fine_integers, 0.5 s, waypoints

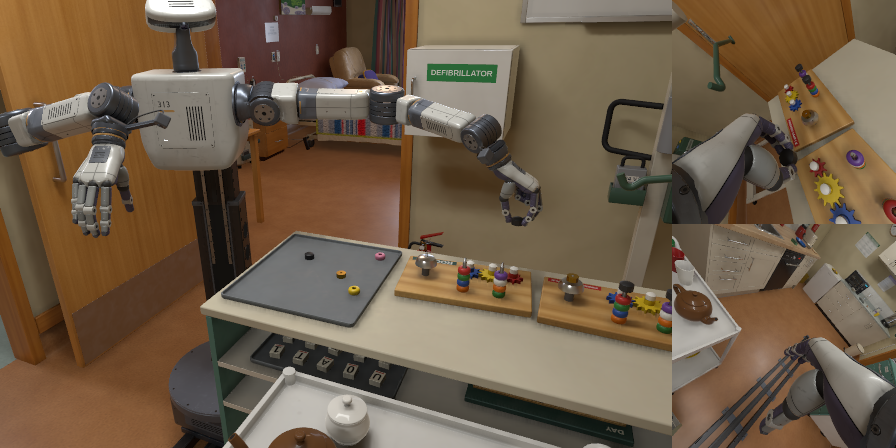R 624 21 298, 0 0 -100, 100 0 0, 96, tips 15 -12 123, 21 106 124, 4 106 125, -13 107 122, -28 104 102. L 376 867 192, 0 0 -100, -29 -96 0, 20, tips 16 -28 124, 24 -63 126, 6 -64 125, -10 -43 56, -22 -42 51. Base. Camera 1474 485 640, -92 -5 -39, -4 100 -2
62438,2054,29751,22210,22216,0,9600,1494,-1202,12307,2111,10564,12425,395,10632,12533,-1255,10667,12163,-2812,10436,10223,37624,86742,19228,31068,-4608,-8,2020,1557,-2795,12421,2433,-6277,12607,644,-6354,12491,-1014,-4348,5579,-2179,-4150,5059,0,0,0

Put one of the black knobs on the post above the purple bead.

62442,2066,29817,22208,22221,-3,9600,1492,-1200,12307,2112,10562,12425,393,10631,12533,-1256,10666,12164,-2813,10435,10223,37849,86151,17628,31134,-4129,47,594,1805,-4062,12154,2294,-5529,12393,601,-5905,12385,-1026,-4375,5558,-2140,-4150,5059,1,0,-1
